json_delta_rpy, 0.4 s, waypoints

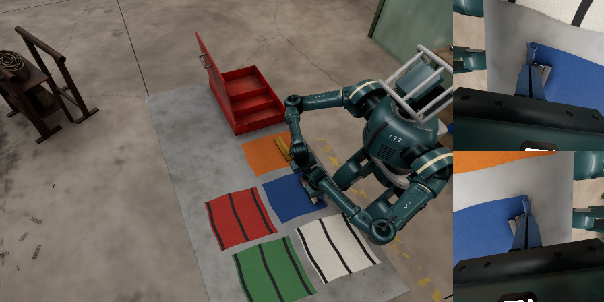R 368 -94 49, -31 0 -95, -95 1 31, 2. L 366 45 52, -31 -1 -95, 95 -1 -31, 2. Base. Camera 987 610 1319, -19 -59 -78, -94 34 -3

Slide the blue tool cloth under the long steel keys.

{"right": {"position": {"x": 11.3, "y": 0.1, "z": -4.0}, "rotation": {"roll": 0.0, "pitch": 8.7, "yaw": 0.0}, "grip": 0.03}, "left": {"position": {"x": 12.0, "y": 0.1, "z": -4.3}, "rotation": {"roll": -0.1, "pitch": 8.8, "yaw": 0.0}}, "base": {"forward": 0.3, "left": 0.2, "turn_left": 0.0}}
